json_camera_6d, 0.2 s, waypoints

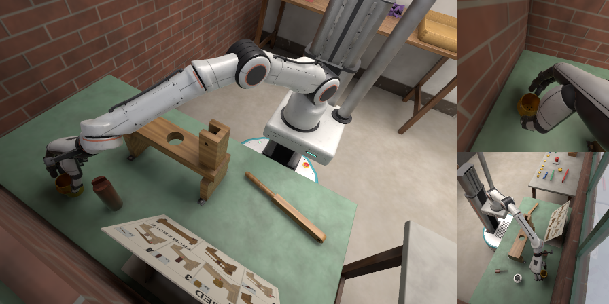R -519 88 719, -34 78 52, -79 -54 30, 70, tips 21 21 177, 33 112 178, 9 113 178, -14 57 94, -30 56 85. Base. Camera 757, 11 -59 -80
{"arm": {"position": [-0.519, 0.088, 0.719], "rotation": [-0.515, 0.308, -0.800, -0.785, -0.544, 0.296], "gripper": 0.070, "thumb": [0.021, 0.021, 0.177], "index": [0.033, 0.112, 0.178], "middle": [0.009, 0.113, 0.178], "ring": [-0.014, 0.057, 0.094], "little": [-0.030, 0.056, 0.085]}, "base": [0.000, 0.000, 0.000]}

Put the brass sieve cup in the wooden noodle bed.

{"arm": {"position": [-0.519, 0.088, 0.719], "rotation": [-0.517, 0.307, -0.799, -0.784, -0.546, 0.297], "gripper": 0.064, "thumb": [0.021, 0.025, 0.177], "index": [0.034, 0.108, 0.178], "middle": [0.009, 0.109, 0.178], "ring": [-0.014, 0.057, 0.094], "little": [-0.029, 0.056, 0.085]}, "base": [0.000, 0.000, 0.000]}
